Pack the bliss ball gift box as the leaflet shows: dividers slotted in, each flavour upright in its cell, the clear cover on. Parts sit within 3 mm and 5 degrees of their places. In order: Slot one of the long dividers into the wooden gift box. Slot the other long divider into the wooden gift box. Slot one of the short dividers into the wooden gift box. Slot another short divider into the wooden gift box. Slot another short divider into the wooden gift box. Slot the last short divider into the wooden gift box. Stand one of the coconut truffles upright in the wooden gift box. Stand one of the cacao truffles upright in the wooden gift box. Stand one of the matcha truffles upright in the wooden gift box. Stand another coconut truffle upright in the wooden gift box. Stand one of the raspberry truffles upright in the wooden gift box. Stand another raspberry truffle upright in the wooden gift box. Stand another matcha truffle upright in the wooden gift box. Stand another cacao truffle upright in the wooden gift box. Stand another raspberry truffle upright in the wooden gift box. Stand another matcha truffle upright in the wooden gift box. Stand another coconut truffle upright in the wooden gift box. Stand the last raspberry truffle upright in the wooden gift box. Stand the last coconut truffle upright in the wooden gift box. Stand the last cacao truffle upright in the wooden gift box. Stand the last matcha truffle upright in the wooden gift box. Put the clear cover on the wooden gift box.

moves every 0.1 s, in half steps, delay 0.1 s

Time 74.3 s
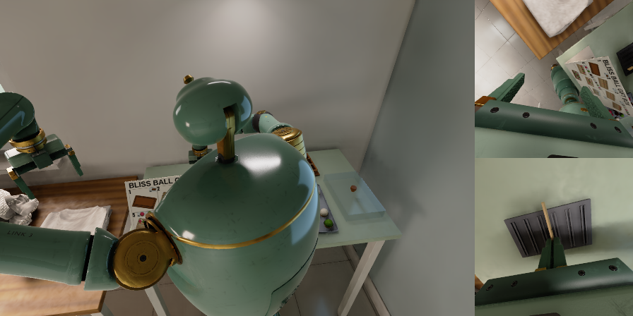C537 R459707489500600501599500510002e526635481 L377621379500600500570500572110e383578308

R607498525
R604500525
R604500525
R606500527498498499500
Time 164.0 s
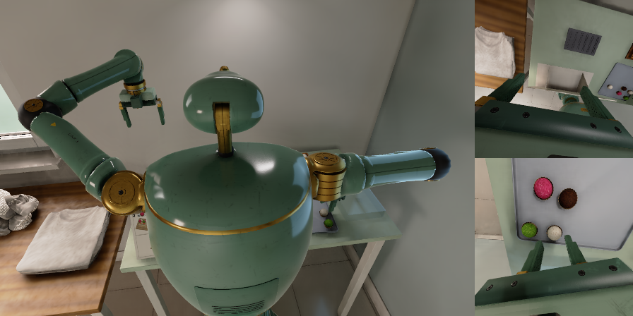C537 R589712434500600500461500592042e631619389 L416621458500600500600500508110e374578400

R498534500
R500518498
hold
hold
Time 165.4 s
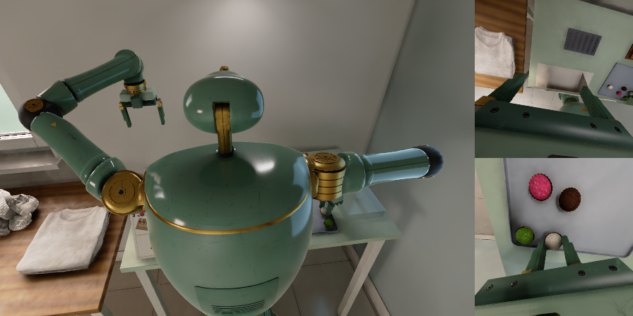C537 R589716434501600500461500592032e630620392 L416621458500600500600500508110e374578400

R498432520500498500500
R501432544500494500500
R501454572498486500500
R502480594498478500500
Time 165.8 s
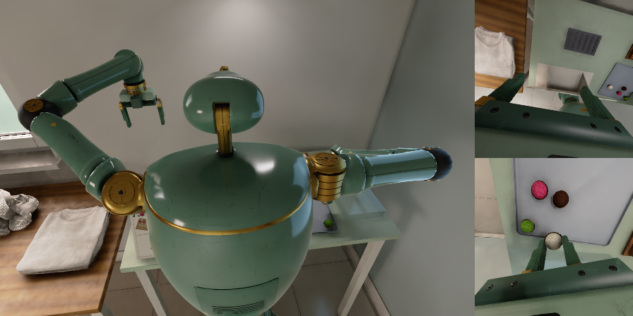C537 R589702439500600501459499591032e631617388 L416621458500600500600500508110e374578400

R502494604500476500500
R500496604502476500500
R500498602502478500500e465496579
R502498602502478500500e461494577
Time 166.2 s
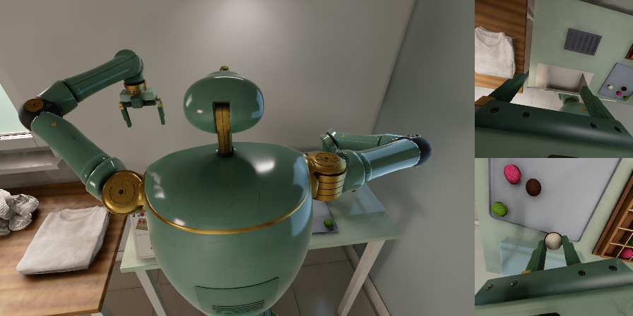C537 R589700460500600499444501583032e626618405 L416621458500600500600500508110e374578400

R504498604504478500500
R504498604502478498500
R502500600502476498500
R502504598504476500500
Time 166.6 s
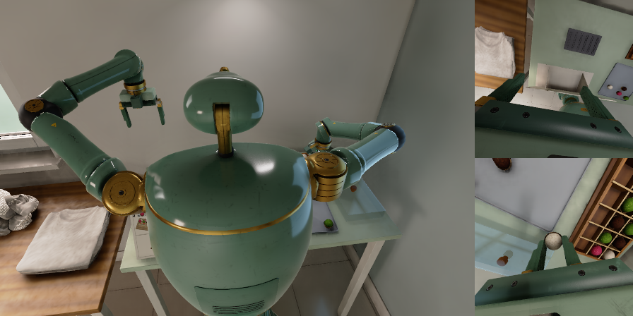C537 R590700483499600499430501572032e616618422 L416621458500600500600500508110e374578400

R501516590504480500500
R501530578502484498500
R503538552
R502540526
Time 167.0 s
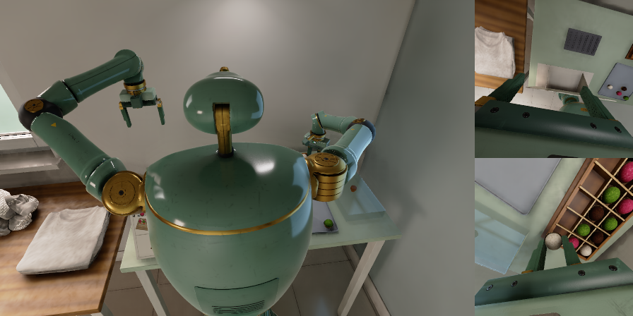C537 R590703503499600499420500560032e600622436 L416621458500600500600500508110e374578400

R504526508
hold
hold
hold
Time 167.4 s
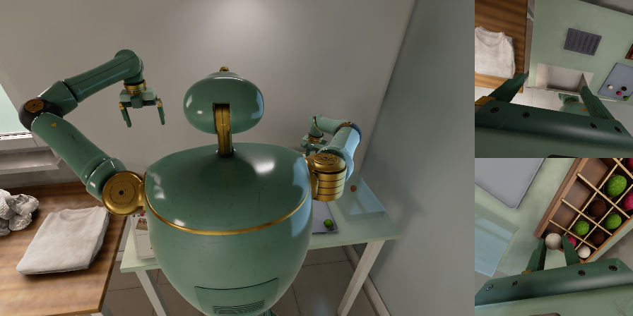C537 R590709506500600500420500560032e595627439 L416621458500600500600500508110e374578400

R500514498
R500526498
R500530498
R500528498
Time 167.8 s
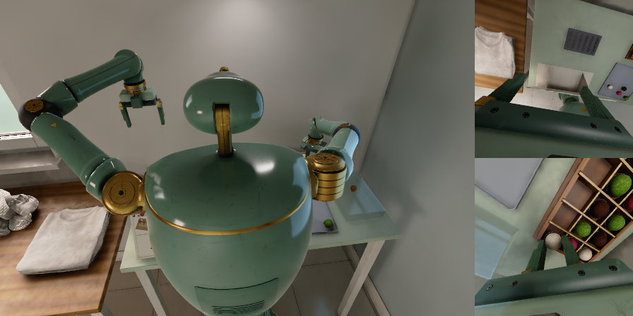C537 R590712506500600500420500560032e594629440 L416621458500600500600500508110e374578400

R500522500
R500516500500500498500
hold
hold
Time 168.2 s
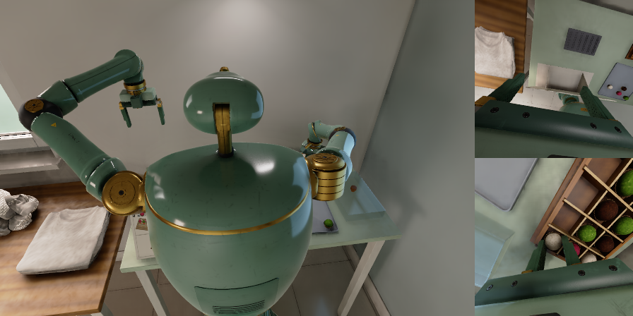C537 R590717506500600500420501560032e591632440 L416621458500600500600500508110e374578400

hold
R500500498500500500510
R500500498500500500507
hold
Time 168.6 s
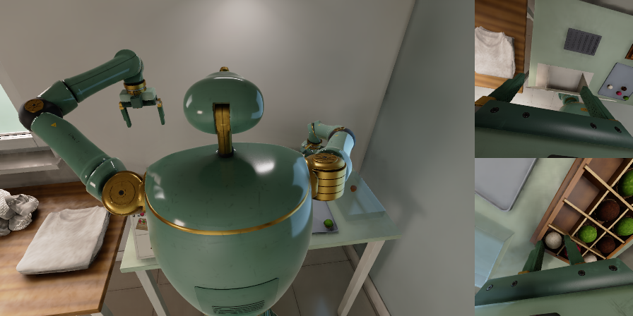C537 R590717506501600499420501560040e591632440 L416621458500600500600500508110e374578400

hold
R500488500500500500504
R500472500
R498462486
R491458462
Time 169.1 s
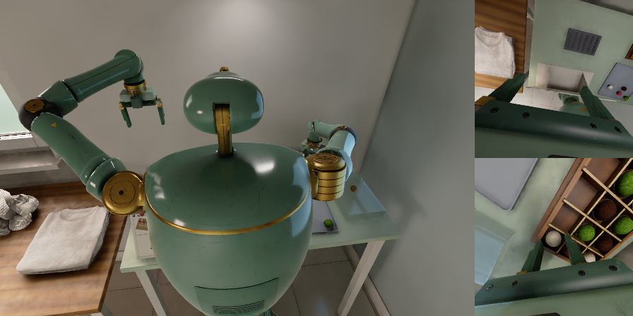C537 R590715506501600500420501560043e592630440 L416621458500600500600500508110e374578400

R485464434
R476480408
R472492394
R470498390
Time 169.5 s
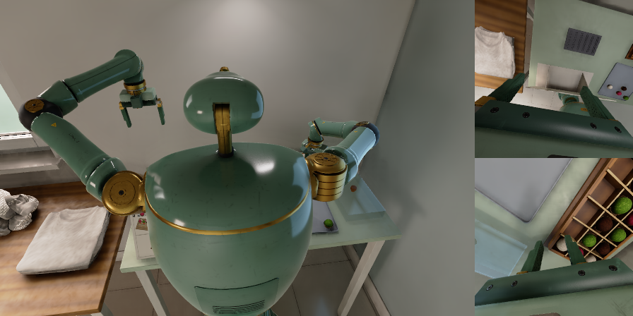C537 R587708493501600500420501560043e607622431 L416621458500600500600500508110e374578400

R470500390
R470500390
R470502390
R470502390
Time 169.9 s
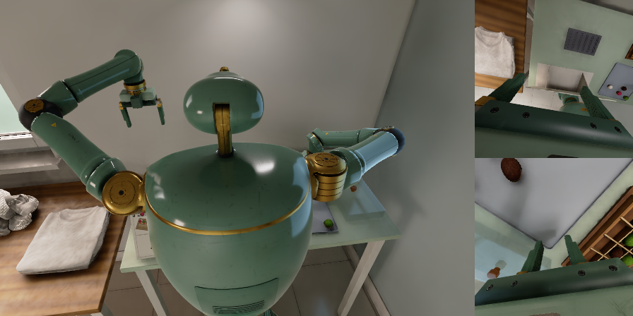C537 R580707469501600501420500560043e619620417 L416621458500600500600500508110e374578400

R470500390
R472500390
R472504390496500500500
R470510392e512502472
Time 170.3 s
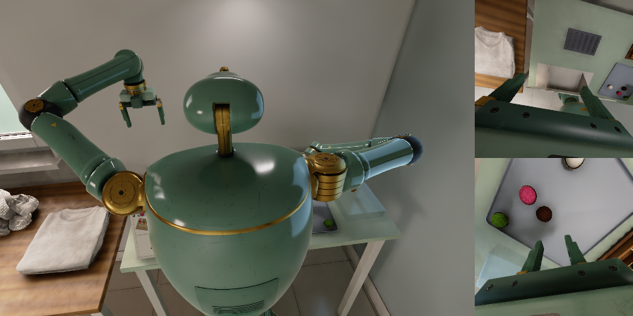C537 R574707446501600501420500560043e625620406 L416621458500600500600500508110e374578400

R477520410
R483528440
R491524466
R498512486
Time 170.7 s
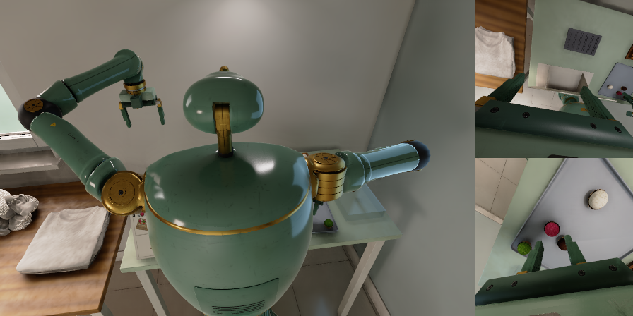C537 R568711427500600500420501560043e627622402 L416621458500600500600500508110e374578400

hold
hold
hold
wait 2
R498500502
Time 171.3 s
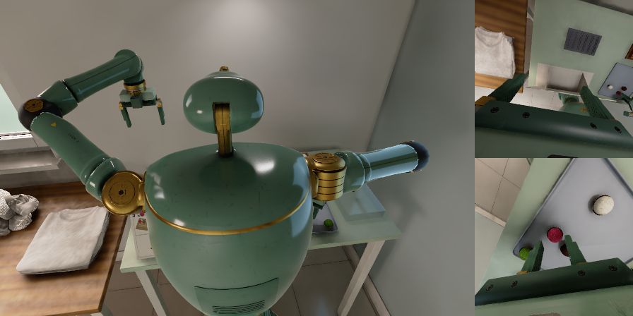C537 R568713425500600499420501560043e627622402 L416621458500600500600500508110e374578400

hold
hold
hold
R500516500
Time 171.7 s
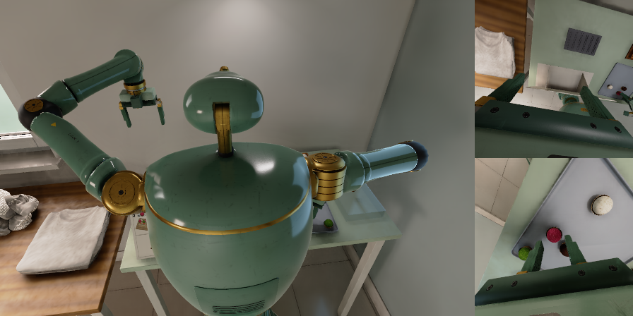C537 R568713425500600499420501560043e626623402 L416621458500600500600500508110e374578400

R500532500
R500534498
R500526500
R500512500
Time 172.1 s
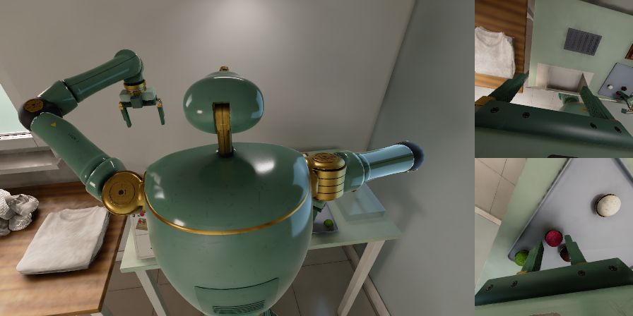C537 R568718425500600499420501560043e625625405 L416621458500600500600500508110e374578400

hold
hold
R500500498502500500486
hold
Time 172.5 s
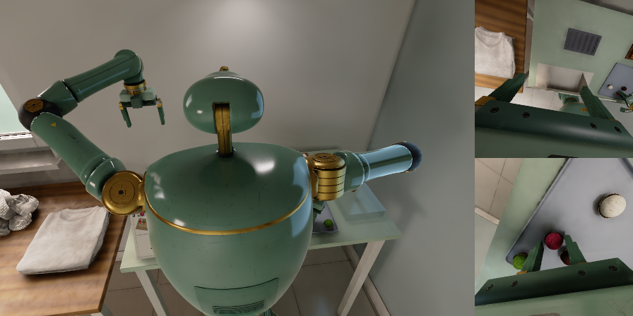C537 R568720425500600499420501560043e625625405 L416621458500600500600500508110e374578400

hold
hold
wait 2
R500484500
R500466500498500500500
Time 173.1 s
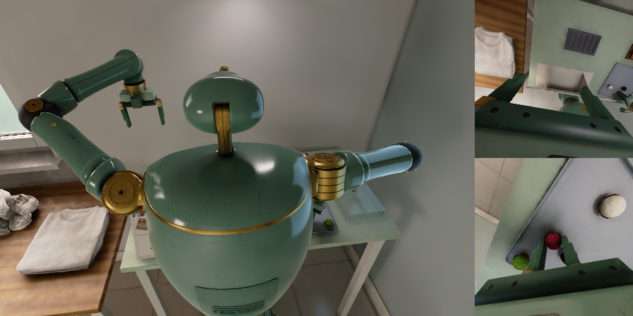C537 R568720425500600500420500560030e625625405 L416621458500600500600500508110e374578400

R500450500
R500442506
R505446536
R509458570
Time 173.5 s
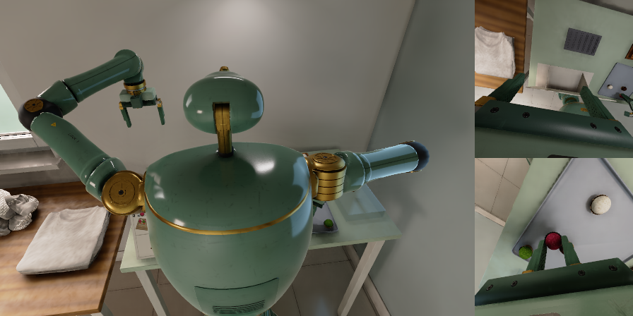C537 R568710426500600499420501560030e627622401 L416621458500600500600500508110e374578400

R511476590
R512490598
R512496600e475490552
R514496600
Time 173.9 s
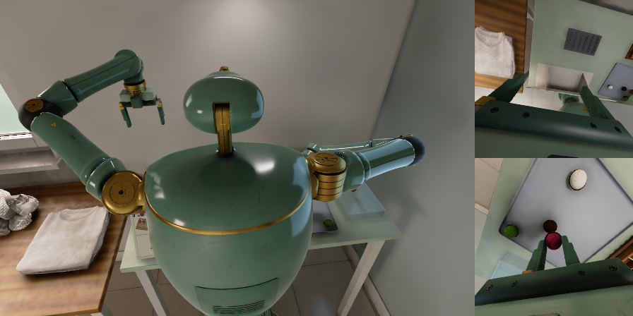C537 R570704444500600499420501560030e624620407 L416621458500600500600500508110e374578400

R514496600
R514498600
R514498600
R514498600502502500500
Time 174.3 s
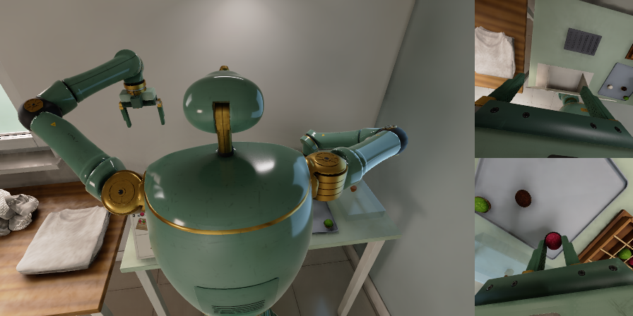C537 R573704466500600498420501560030e618619419 L416621458500600500600500508110e374578400

R514500598
R514500598
R514504598
R514510592
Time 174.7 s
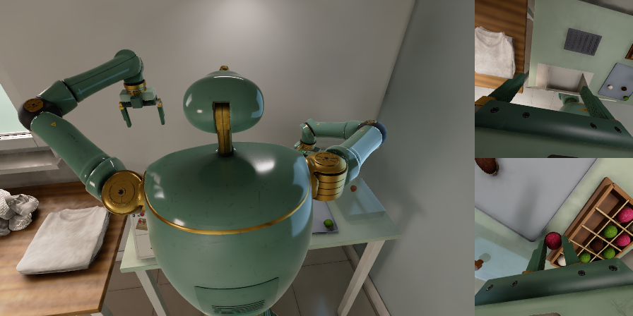C537 R576704488500600498420501560030e607620431 L416621458500600500600500508110e374578400

R509520566
R507524540
R504516518
hold
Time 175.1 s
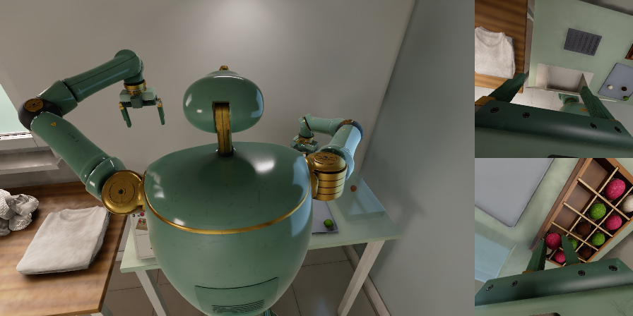C537 R578708504500600498420501560030e594625440 L416621458500600500600500508110e374578400

hold
hold
hold
hold
R502514498
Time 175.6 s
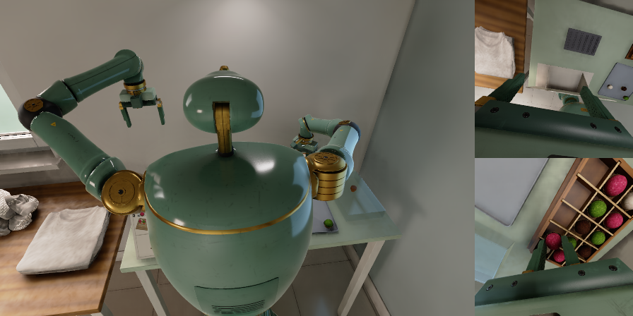C537 R578709504501600499420501560030e594626440 L416621458500600500600500508110e374578400

R502528498502500500500
R500532498
R500528500
R500522500502500500500
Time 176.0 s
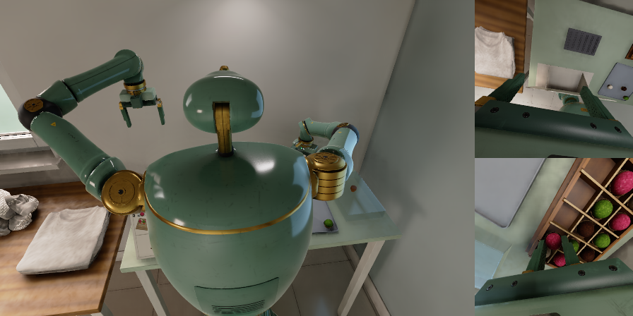C537 R579714504501600499420501560030e593629440 L416621458500600500600500508110e374578400

R500516498
hold
R500500500
hold
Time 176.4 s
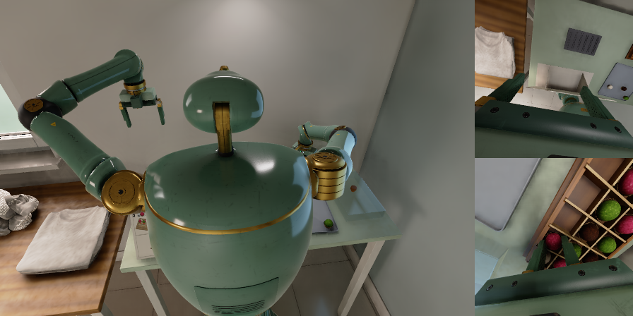C537 R579717504501600500420500560030e592631440 L416621458500600500600500508110e374578400

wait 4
R498498498
hold
hold
hold
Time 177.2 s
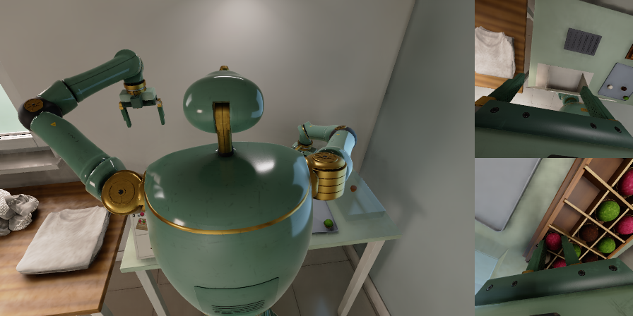C537 R578717504501600500420500560030e592631440 L416621458500600500600500508110e374578400

R502500498500500500508
hold
hold
hold
R500490500500500500504
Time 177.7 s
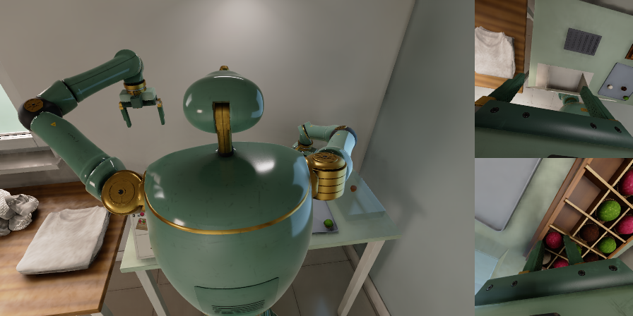C537 R579717504501600500420500560038e592631440 L416621458500600500600500508110e374578400

R500474500
R494462488
R484458470
R473464446
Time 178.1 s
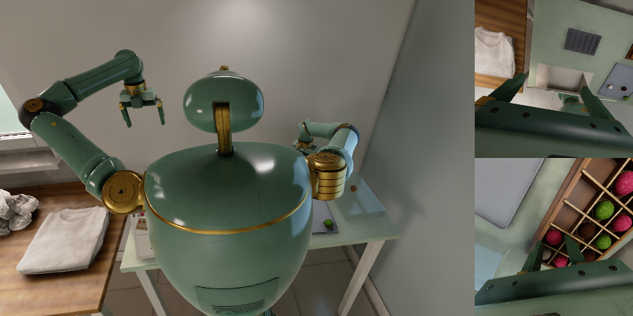C537 R578713503501600500420500560042e595628439 L416621458500600500600500508110e374578400

R461478423498500500500
R452492407
R450498403
R450500403
